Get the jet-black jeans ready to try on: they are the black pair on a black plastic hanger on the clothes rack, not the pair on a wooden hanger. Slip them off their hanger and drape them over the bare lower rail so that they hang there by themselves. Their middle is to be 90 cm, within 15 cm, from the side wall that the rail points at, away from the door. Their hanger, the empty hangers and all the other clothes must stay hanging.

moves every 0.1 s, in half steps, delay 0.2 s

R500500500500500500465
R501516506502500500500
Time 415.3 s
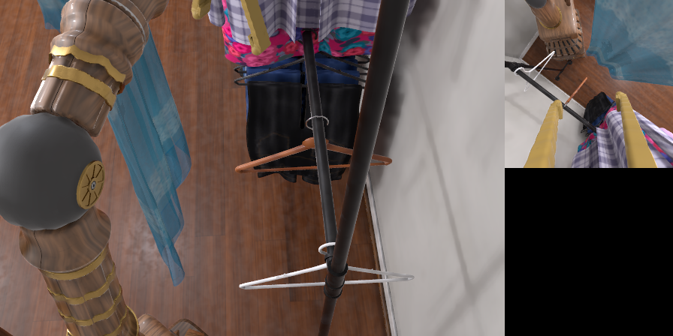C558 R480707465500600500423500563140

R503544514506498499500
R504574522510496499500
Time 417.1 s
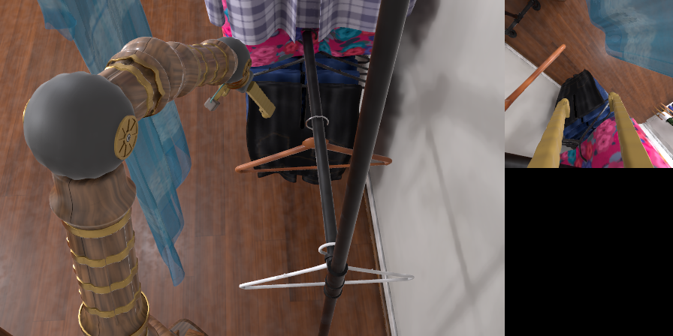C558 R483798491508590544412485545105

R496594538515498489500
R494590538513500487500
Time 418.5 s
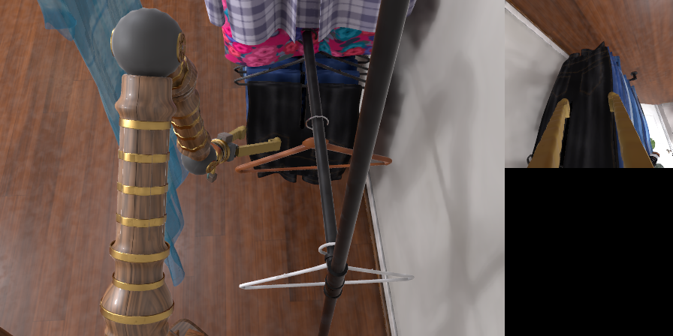C558 R490869511548561563414518548105

R535580493510504475500
R535580495510504475500
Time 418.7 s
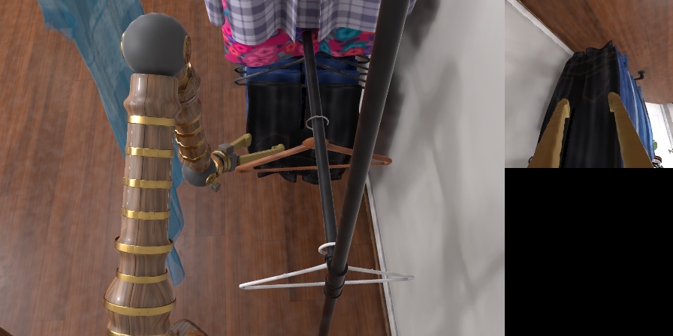C558 R494881511556553564417526550105

R533580495508504475500
R531580495508504475500
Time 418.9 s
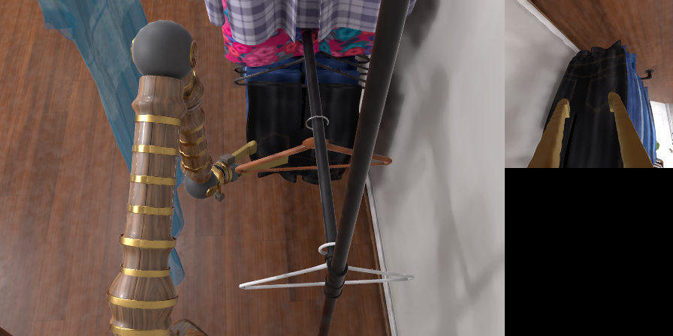C558 R498890510561546565421531552105

R529578495510504475500
R529578495511504473500
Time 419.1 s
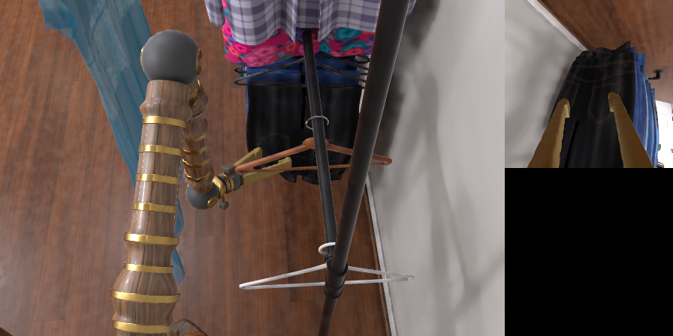C558 R501898510565538565424537554105

R526578496511504473500
R523580494510504475500
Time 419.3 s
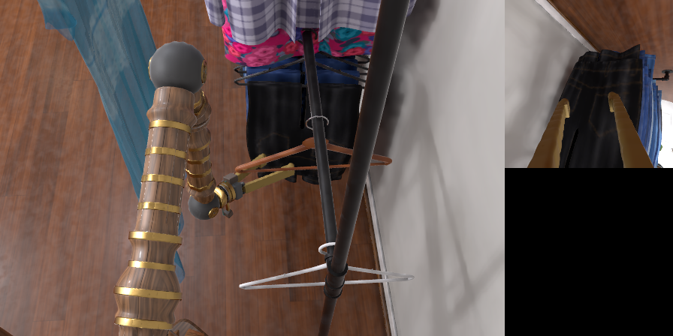C558 R504907509570530565429542557105

R521580494510504475500
R519578492509504473500
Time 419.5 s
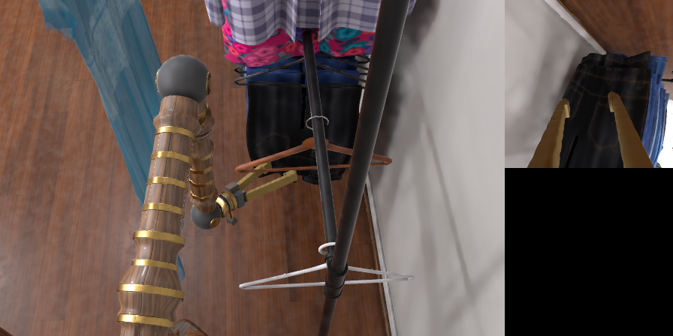C558 R506913509572523565433545559105

R515578491509504473500
R513578491510502475500
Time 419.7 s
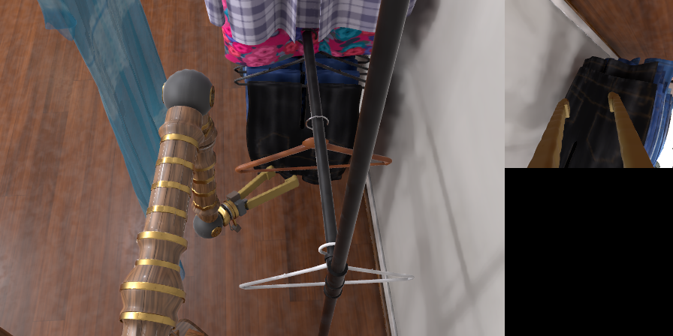C558 R509922508575514564438549561105

R511580491510502475500
R507580491511504473500
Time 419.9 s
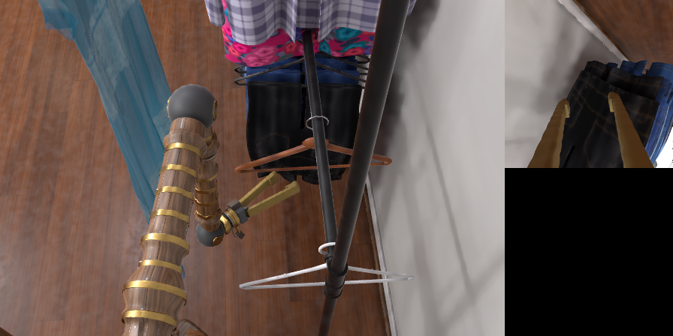C558 R510932507577502563446554565105

R505576488508504475500
R503568488508504477500
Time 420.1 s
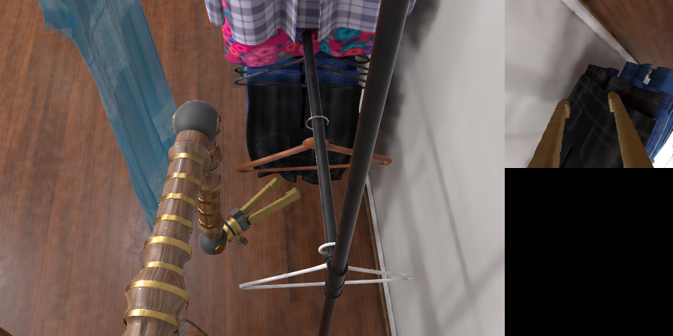C558 R511941506578492562452556568105

R503552490506502482500
R501528494503500490500
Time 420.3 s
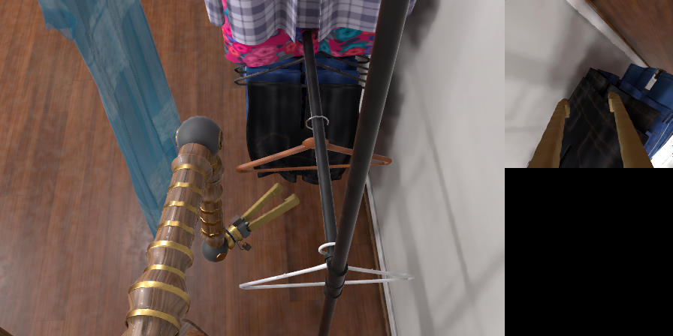C558 R512947505578485560457558570105

R500508498
hold
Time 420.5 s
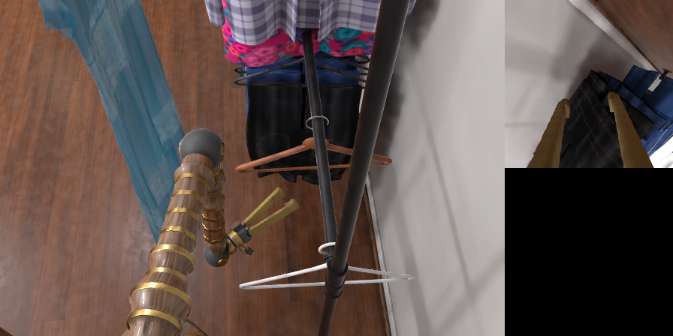C558 R512952504578479559462559571105

hold
hold
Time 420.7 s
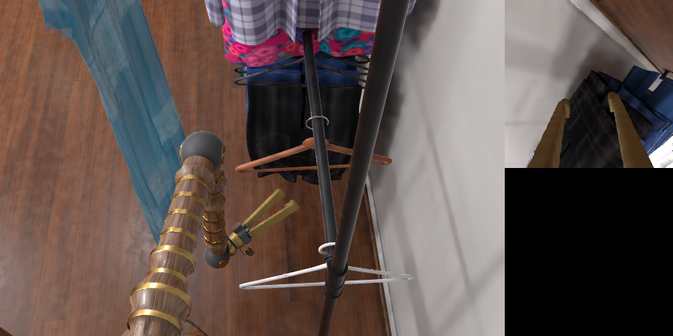C558 R512952504578479559462559571105

hold
R500498502
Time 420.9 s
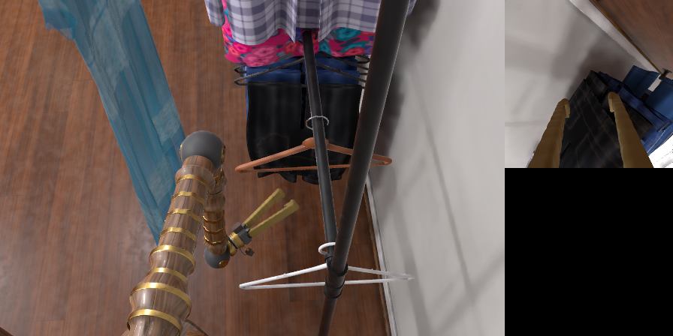C558 R512952504578479559462559571105

hold
hold
R500498500
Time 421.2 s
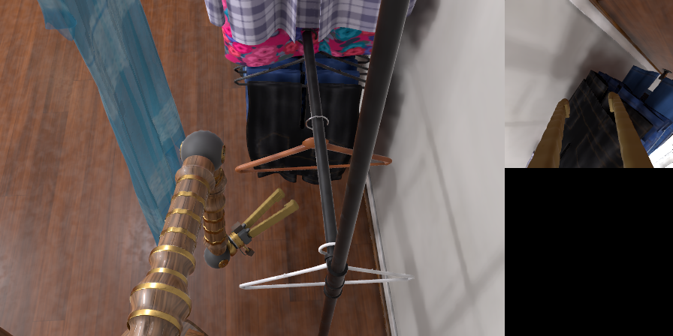C558 R512952504578479559462559571105

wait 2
R501498514500500498500
R499496536503500494500
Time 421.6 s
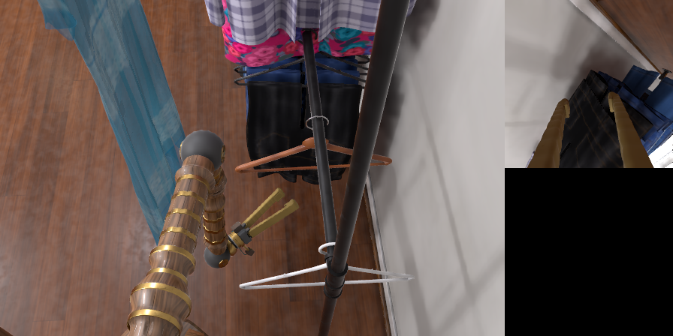C558 R512952504578479559462559571105

R499492558505500490500
R497488574505500486500
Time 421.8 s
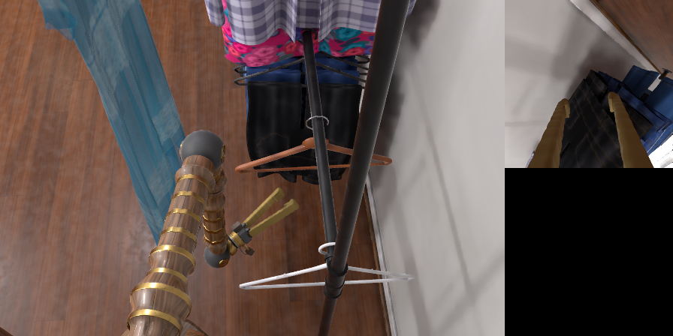C558 R512952505578479559462559571105

R498482582504500484500
R496480582504500484500
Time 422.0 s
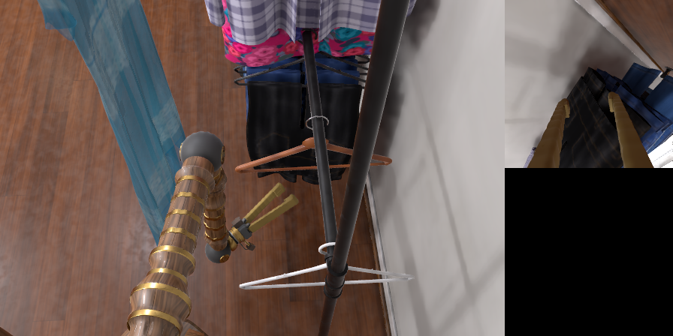C558 R512951513577473558465559573105

R497474576504500484500
R497464570503500486500
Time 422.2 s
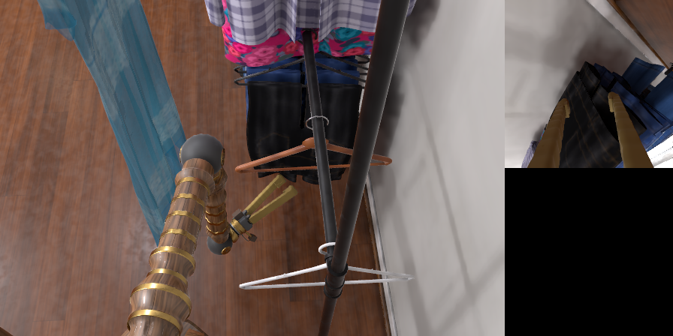C558 R512949522575468557470560574105

R499452552503500490500
R499442532
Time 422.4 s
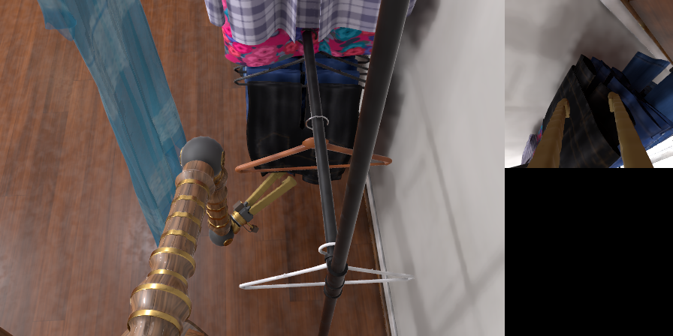C558 R511946530574462556474560575105

R498444518
R499452510
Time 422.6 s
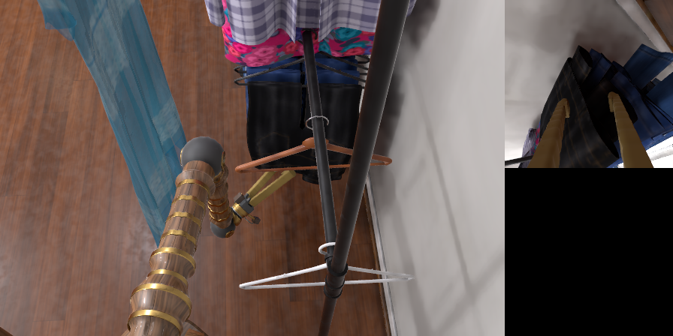C558 R511940535573460555476560576105

R500468504
hold
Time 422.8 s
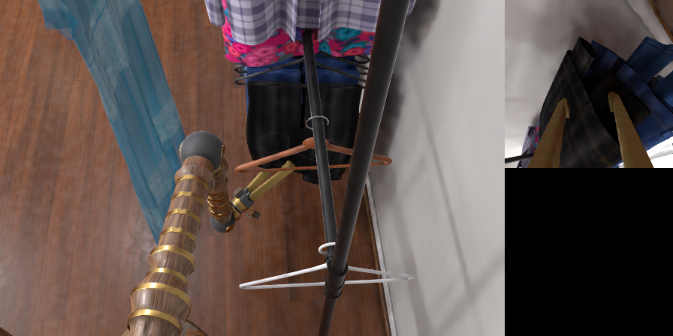C558 R511935537573460556475560576105

hold
R500498500500500498460
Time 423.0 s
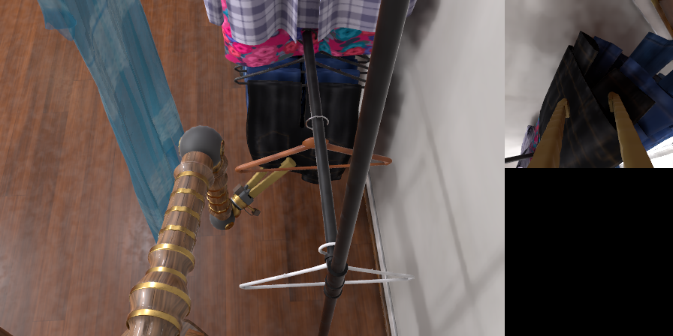C558 R511932537573460556475561576105

R500498500500500498460
R500500500502500500460
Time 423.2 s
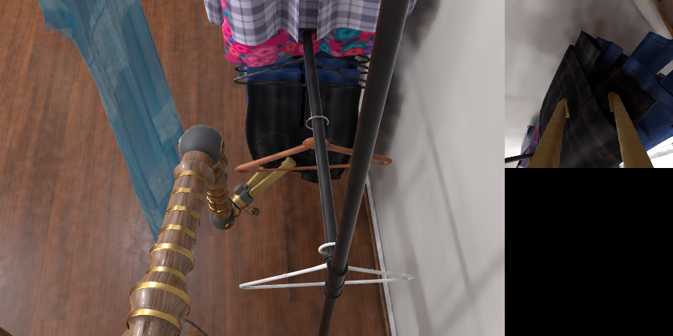C558 R511932537573460556475561576105

hold
R500498500500500500500
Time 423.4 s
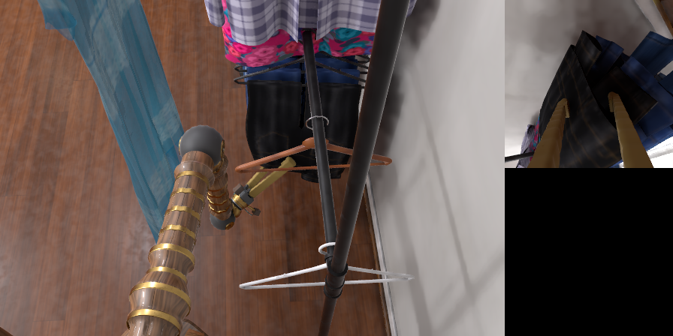C558 R511932537572459556476561576105

R502498500500500500490
R502500500500500500490
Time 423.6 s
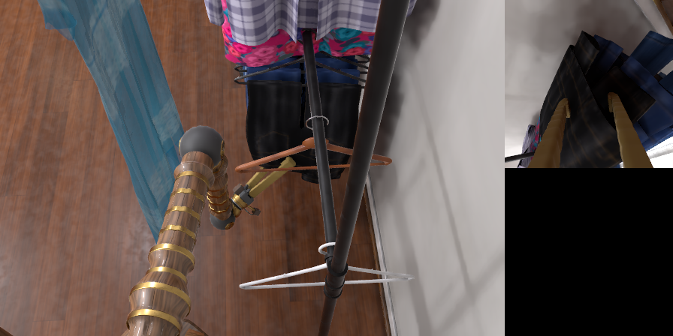C558 R511932537572459556476560576094

R500500500500500500490
R500498500500500500490
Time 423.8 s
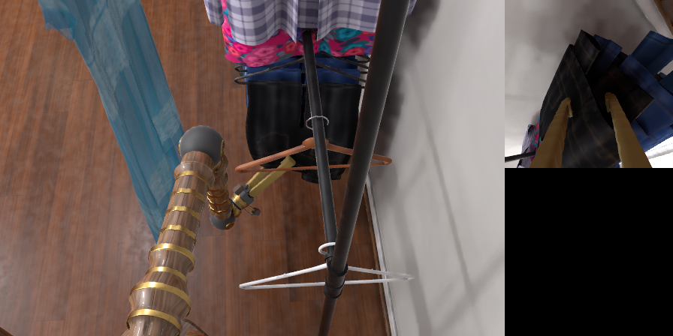C558 R511932537572459556476560576088

R500498500500500500490
R500500500500500500490
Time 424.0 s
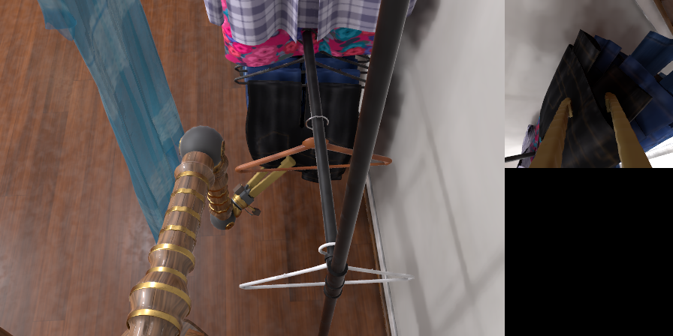C558 R511932537572459556476560576084

R500500500500500500490
R500498500500500500490
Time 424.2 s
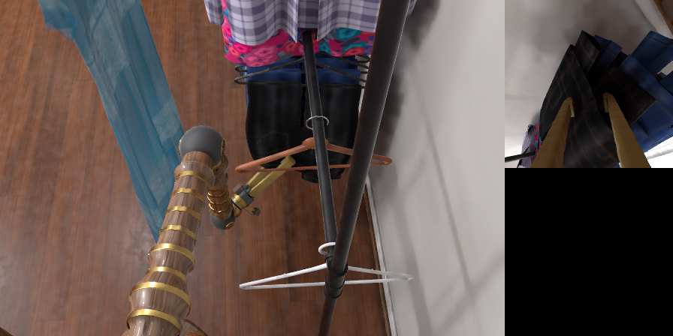C558 R511932537572459556476560576077

R500498500500500500490
R500498500500500500490
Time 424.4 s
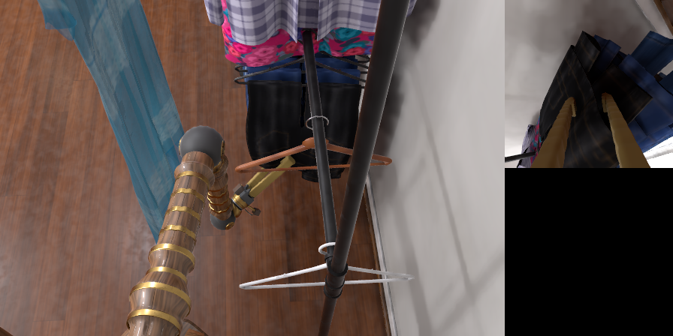C558 R511932537572459556476560576067

R500500500500500500490
R500500500500500500490
